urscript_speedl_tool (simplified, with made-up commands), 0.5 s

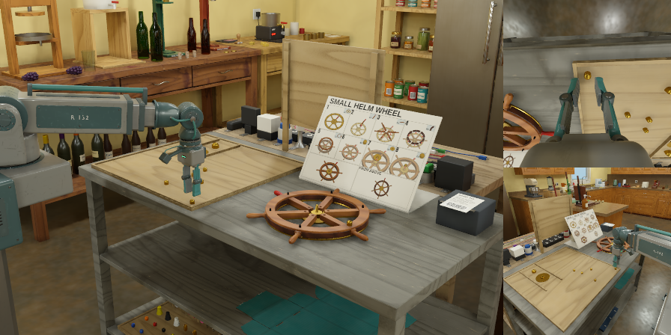R -180 647 1630, 0 100 0, -71 0 70, 27. Camera 703, 0 33 94, 100 0 0

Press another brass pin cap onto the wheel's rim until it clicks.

speedl(in_tool([0.001, 0.000, 0.009, 0.00, 0.00, 0.00]), a=5)
rq_move(184)
